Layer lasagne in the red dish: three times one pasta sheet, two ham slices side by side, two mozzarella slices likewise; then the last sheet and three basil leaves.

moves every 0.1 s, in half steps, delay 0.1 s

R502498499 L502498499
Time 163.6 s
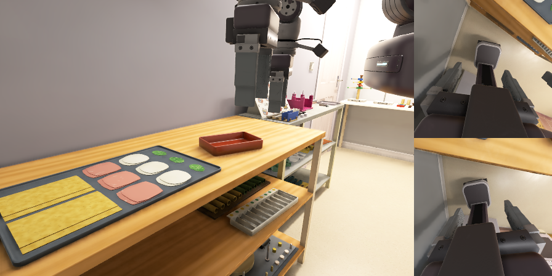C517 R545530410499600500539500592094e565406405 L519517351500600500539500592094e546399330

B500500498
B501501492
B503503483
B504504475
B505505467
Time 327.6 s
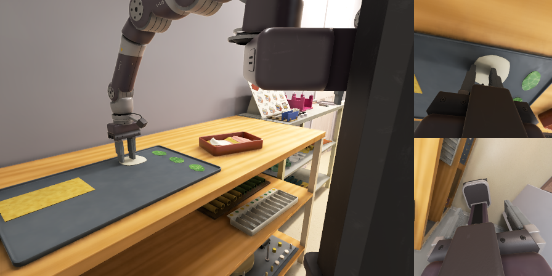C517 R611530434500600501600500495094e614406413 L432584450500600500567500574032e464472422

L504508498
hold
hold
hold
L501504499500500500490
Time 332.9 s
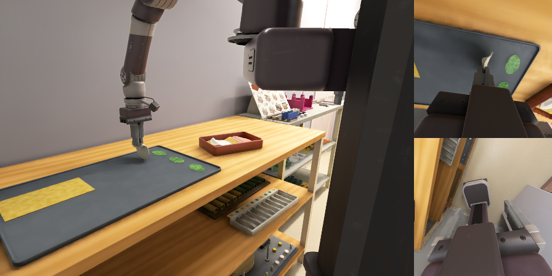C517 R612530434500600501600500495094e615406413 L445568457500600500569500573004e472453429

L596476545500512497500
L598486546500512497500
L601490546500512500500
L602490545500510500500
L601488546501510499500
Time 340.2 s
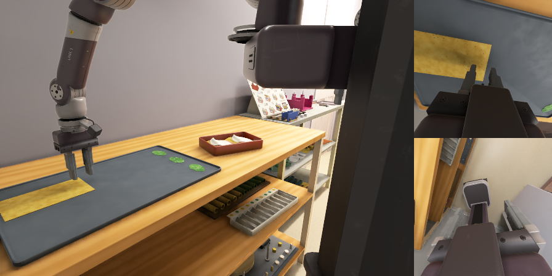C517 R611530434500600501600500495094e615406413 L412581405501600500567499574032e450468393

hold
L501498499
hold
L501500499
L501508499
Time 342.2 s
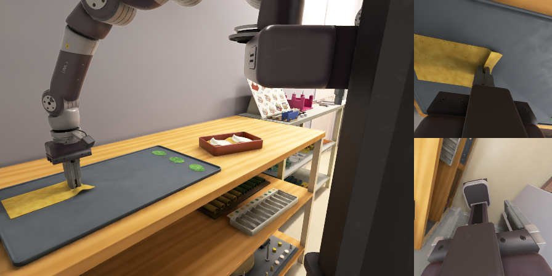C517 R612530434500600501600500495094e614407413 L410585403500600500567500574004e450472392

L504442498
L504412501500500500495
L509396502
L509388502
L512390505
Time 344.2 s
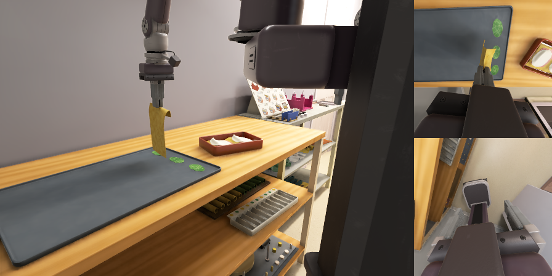C517 R612530434500600501600500495094e614406413 L468535452498600503583500556003e487417421

L585490567501510499500
L584492569503512500500
L584492569503514500500
L585494567503510500500
L584496569503506500500
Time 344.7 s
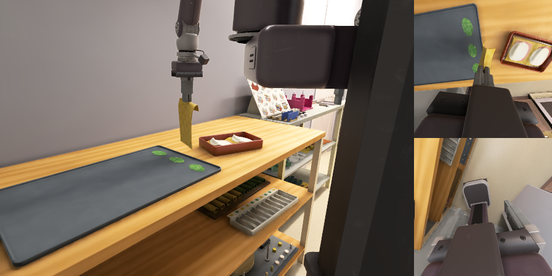C517 R612530434500600501600500495094e614406412 L488534469498600504588500548003e503418431

L584500569
L581502566500504500500
L569502555501506499500
L552500541
L530498521503502500500
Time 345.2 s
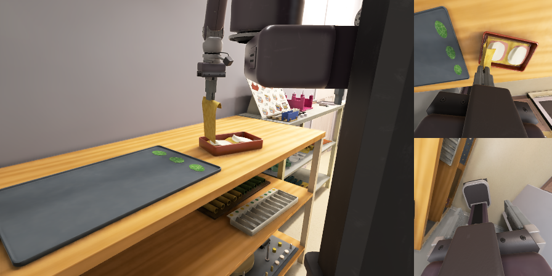C517 R612530434500600501600500495094e614406412 L506535485498600504589500545003e515423439

hold
hold
L500498497
L503502500
L513518506
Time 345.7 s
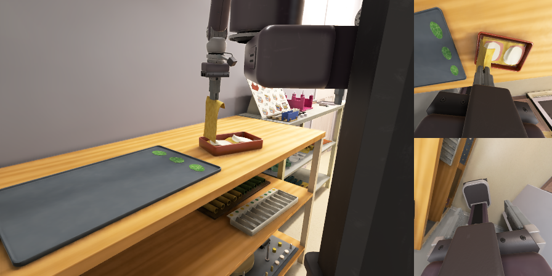C517 R612530434500600501600500495094e614406412 L508536486498600505589500545003e516424439

L526538513
L541550520
L551554527
L557556529
L559558530
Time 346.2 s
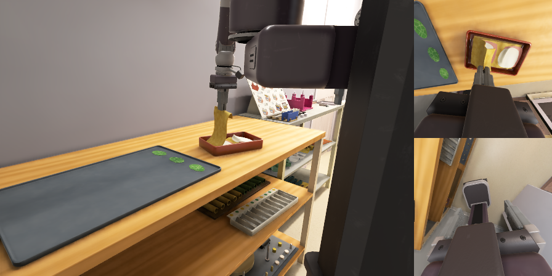C517 R612530434500600501600500495094e614406412 L519549492498600504589500545003e522437446

L559556530
L559556530
L559556530
L559556530
L557554529
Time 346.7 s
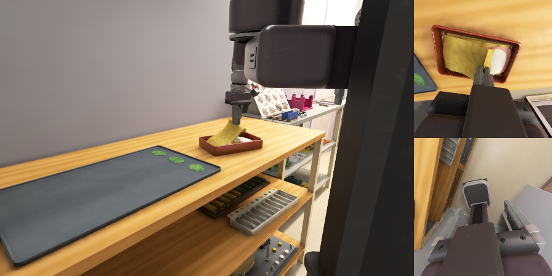C517 R612530434500600501600500495094e614406412 L536567501498600504589500545003e532456451

L550550525501500499500
L528542514
L506534502
L491530495
L488528492501500501513
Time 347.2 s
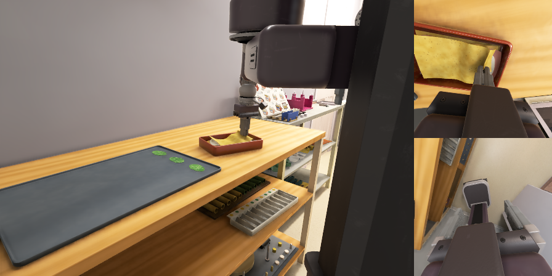C517 R612530434500600501600500495094e614406412 L541577504498600504589500545003e535471451

L494516495
L501504499500500500518
hold
L503498500
hold
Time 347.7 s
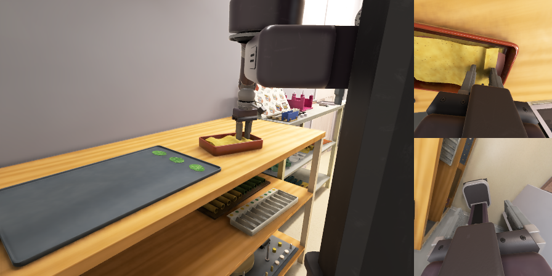C517 R612530434500600501600500495094e614406412 L541579504498600504589500545032e535474451

hold
hold
L498468496
L494442489
L476444463500494500500
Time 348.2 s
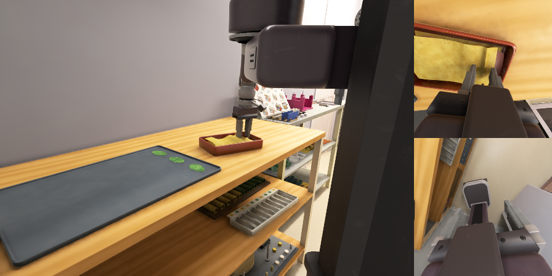C517 R612530434500600501600500495094e614406412 L539572502498600505589500546032e535467451

L458464436499488499500
L444482418499486499500
L438496413497486500500
L436502412496484499500
L438504413497484497500
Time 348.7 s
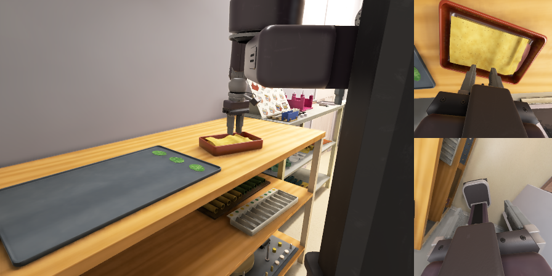C517 R612530434500600501600500495094e614406412 L524569481499600503582499557032e526450449

L438504413497484500500
L439504412497484500496
L439506412496484499500
L438508413497484500500
L439512414497484500500
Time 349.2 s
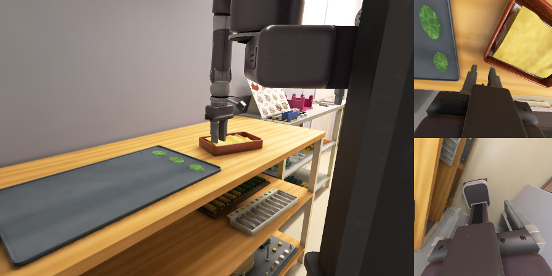C517 R612530434500600501600500495094e614406412 L507571458499600502572499569028e511445444

Re501500499 L441520416499484499500e433512486
L444534421499488499500e428530485
L449544431
L461546447
L475540462
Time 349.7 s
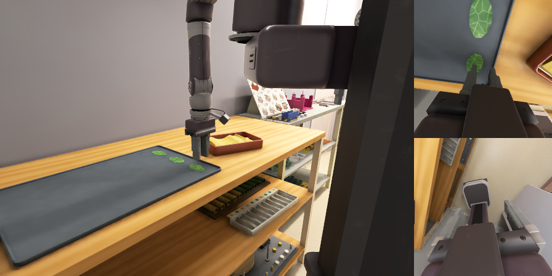C517 R611530434500600501600500495094e614407412 L493582440501600501568499574028e494454440

L487522481
L498506493
L501500499500498500500
L503498500
hold
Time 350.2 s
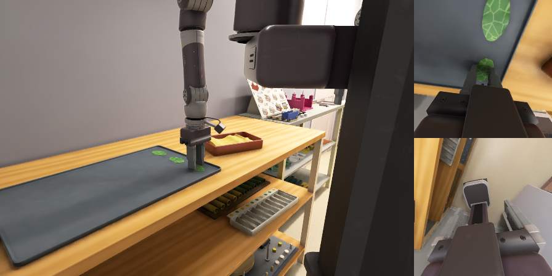C517 R612530434500600501600500495094e614407412 L492584439501600501567499574028e491457439

hold
L503500500500516500500
L504504501500528500500
L503508500500520500500
L501508499
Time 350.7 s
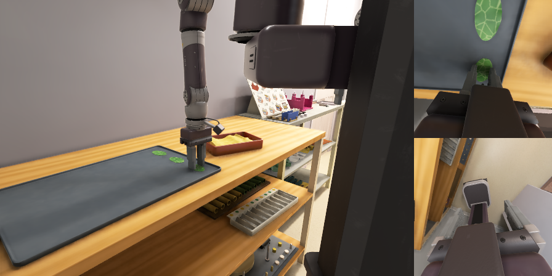C517 R612530434500600501600500495094e614407412 L493585439501600500576499565028e492458439

L501504499500500500497
L501504499500500500509
L501504499500500500500
hold
hold
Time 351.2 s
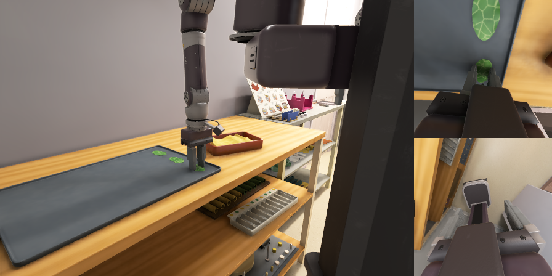C517 R612530434500600501600500495094e614407412 L493585439500600500576500565027e492458439

hold
L501504499500500500490
L503504500500500500490
L503504500500500500490
L503504500500500500491
hold
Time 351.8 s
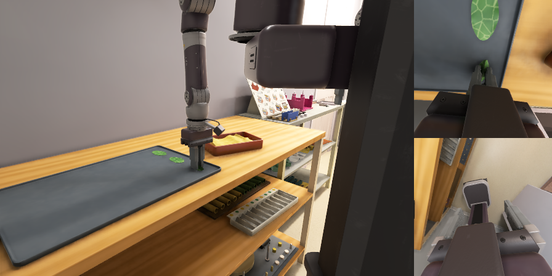C517 R612530434500600501600500495094e614407412 L493585439500600500576500564007e493458439

L503504500500498500495
hold
L503504500
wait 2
L511480512
L520456529
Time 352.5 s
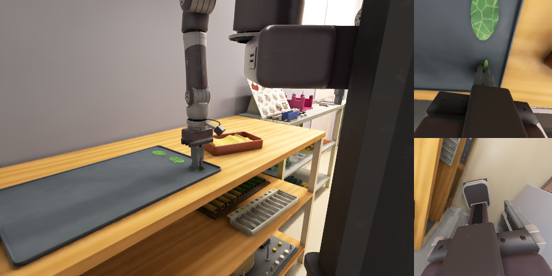C517 R612530434500600501600500495094e614407412 L494584441500600500576500565003e494457440

L534448546500504500500
L546452562500506500500
Re499500501 L553464573500508500500e563474510
L555474580500512500500
L555482583500512500500
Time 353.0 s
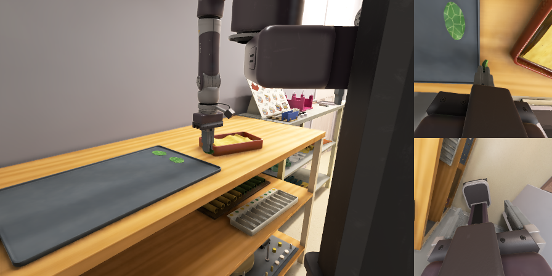C517 R612530434500600501600500495094e614407412 L505574456500600500579500561003e509447444

L556488582501512499500
L558492583501512499500
L558494583501510499500
L558498583501510499500
L558500583501510499500
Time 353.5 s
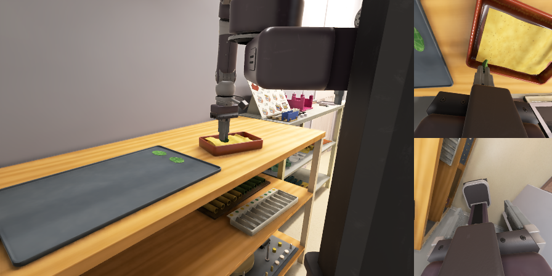C517 R612530434500600501600500495094e614406412 L520571479500600500585500552003e523452448

L556502582501508499500
L555502580503508500500
L545502567503508500500
L533502548
L516500525501502499500
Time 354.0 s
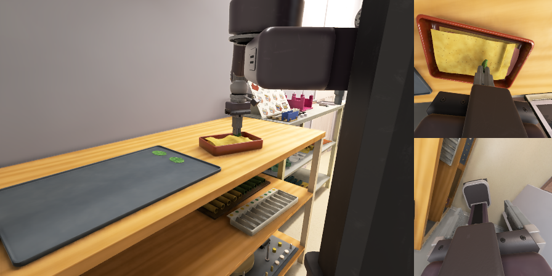C517 R612530434500600501600500495094e614406412 L534572499500600500589500546003e531465451

L503500505
hold
L500498497
L500500497
L500514497
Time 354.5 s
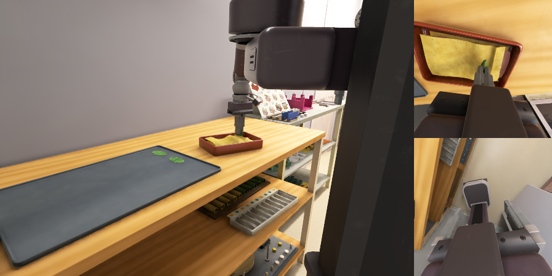C517 R612530434500600501600500495094e614406412 L536572501500600500589499545003e531466451

L500528497
L499530499
L499526499501502501511
L500516497
L500504497500500500514
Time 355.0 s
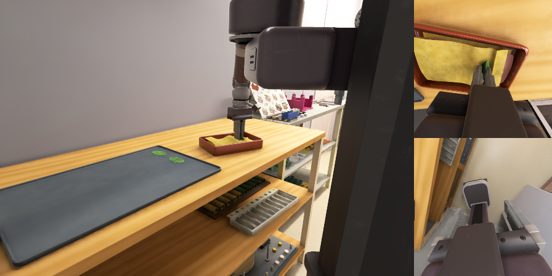C517 R612530434500600501600500495094e614406412 L535579501500600500589500545014e531474451

L498500496
hold
hold
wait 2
L497466495
L488436489
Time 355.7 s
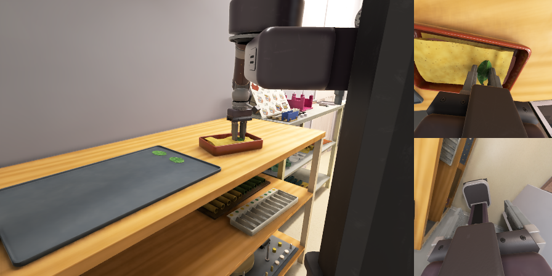C517 R612530434500600501600500495094e614406412 L535577501500600500589500545028e531471451

L463442470500492500500
L434464447500486500500
L417484434500484500500
L411498432500482500500
L409504431499482501500
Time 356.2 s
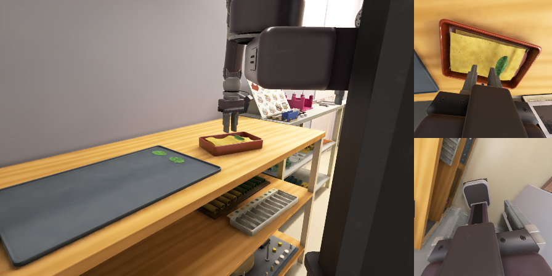C517 R612530434500600501600500495094e614406412 L518569488501600501583499555028e520454449

L411504429499484501500
L411504429499484501500
L411504429499482501500
L412510430499478501500
L414518432500478500500
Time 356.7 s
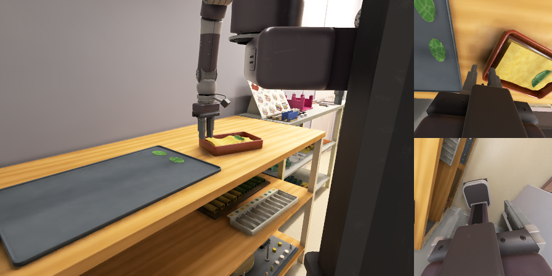C517 R612530434500600501600500495094e614406412 L493571470500600501573500569028e502450443

L417532434500486500500
L423544440499494501500
L440548453499496501500
L460544467
L481526483
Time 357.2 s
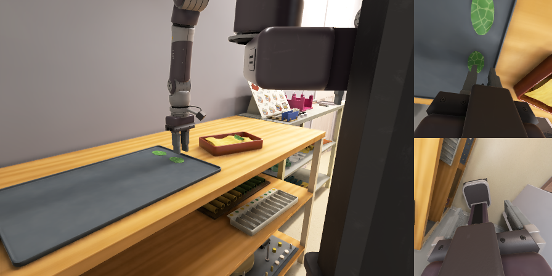C517 R611530434500600501600500495094e614407412 L475582456501600500567499574028e486459436

hold
hold
hold
L500506497501496501500
L500514497501494501500
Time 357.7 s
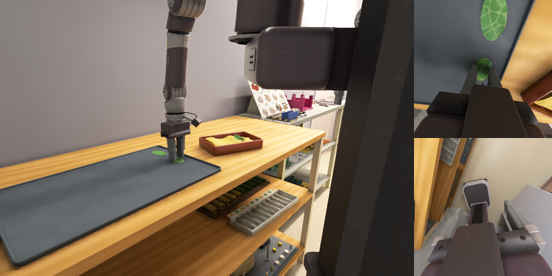C517 R612530434500600501600500495094e614407412 L474584456500600500566500575028e485461436

L500510497500496500500
L501504499
hold
hold
L501504499500500500490
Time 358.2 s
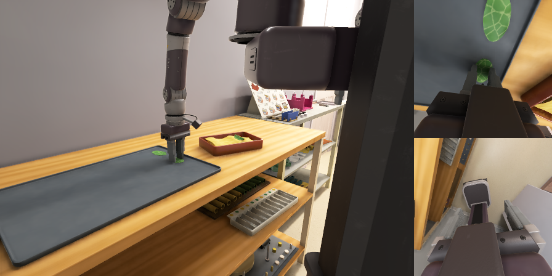C517 R612530434500600501600500495094e614407412 L474585456500600500565500576028e485462436

L503504500500500500490
L503504500500500500494
L503504500500500500491
L504504501
L504504501500500500495
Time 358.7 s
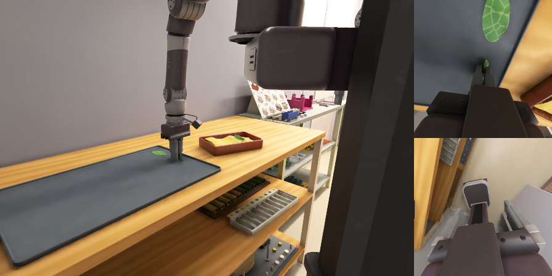C517 R612530434500600501600500495094e614407412 L474585456500600500565500576008e486462436

hold
hold
hold
L516478509
L530454521
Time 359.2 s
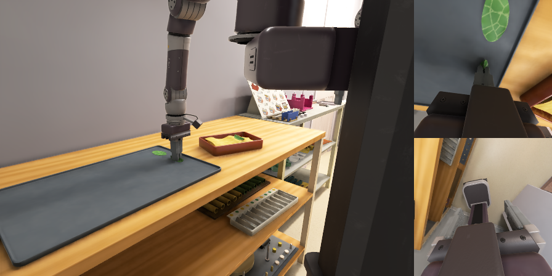C517 R611530434500600501600500495094e614407412 L476582458500600500565500576003e487460437

L548444537500506500500
L565448547500514500500
L576460553500518500500
L579474559499522499500
L580484563500522497500
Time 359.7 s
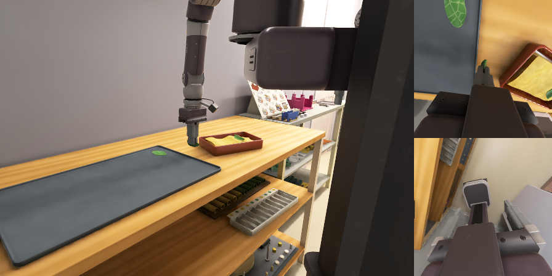C517 R612530434500600501600500495094e614407412 L492572470499600500574501567003e502451443

L582490564501520499500
L582496562501520499500
L582498562501520499500
L582502562501520499500
L579504562501518499500
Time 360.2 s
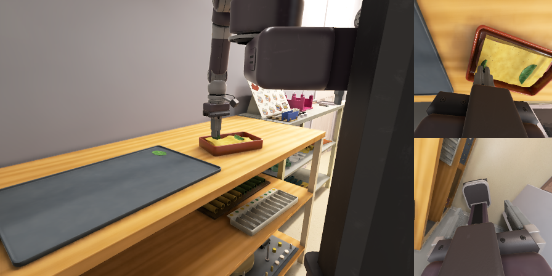C517 R612530434500600501600500495094e614406412 L517572489500600500586501551003e518456449

L565502550501514499500
L549500535501512499500
L527500518
hold
hold
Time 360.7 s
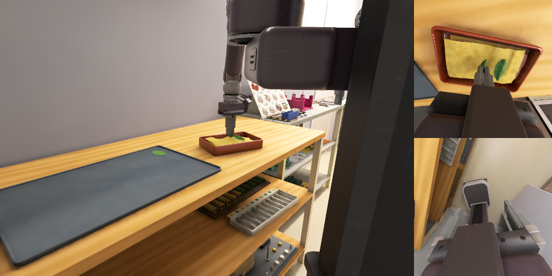C517 R612530434500600501600500495094e614406412 L526572496500600500589500545003e525462450

hold
L499514499
L500532500
L500534500
L500528497501500501511
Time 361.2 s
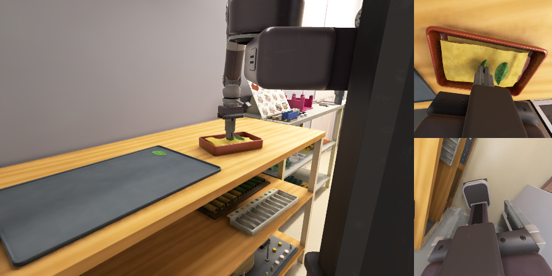C517 R612530434500600501600500495094e614406412 L525578496500600500589500545003e525468451

L500516497
L500504497
hold
L500500497500500500514
L498500496
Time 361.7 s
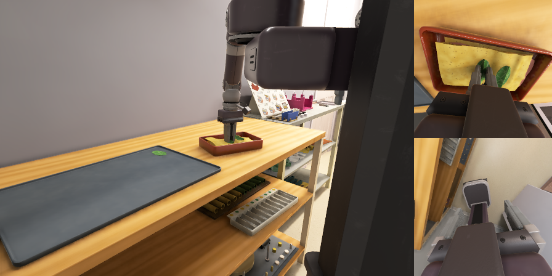C517 R612530434500600501600500495094e614406412 L525580496500600500589500545027e525470450

hold
hold
hold
L497468497
L490438494
L461440484500494500500
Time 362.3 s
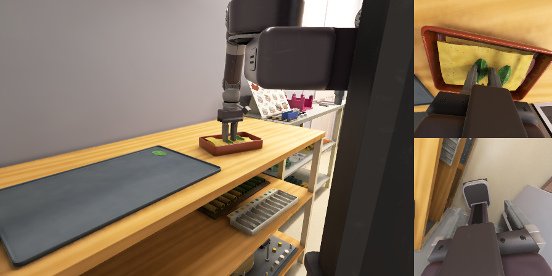C517 R612530434500600501600500495094e614406412 L524575496500600500589500545028e524463450

L428462473500488500500
L407482466500484500500
L400496465500482500500
L396504464500482500500
L397504462500482500500
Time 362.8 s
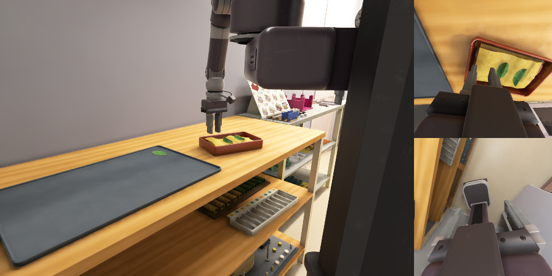C517 R612530434500600501600500495094e614406412 L503569488500600500583500556028e508455447

L398504461499482501500
L397504462499482501500
L397510462500480503500
L399518464501478501500
L404532466500484500500
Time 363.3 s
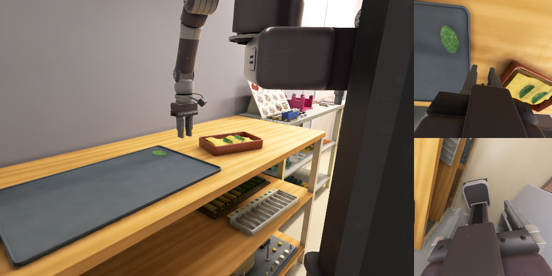C517 R612530434500600501600500495094e614406412 L474572479500600500571500570028e490459441

L413544469
L432548474500498503500
L455542482
L478522491
L494506498
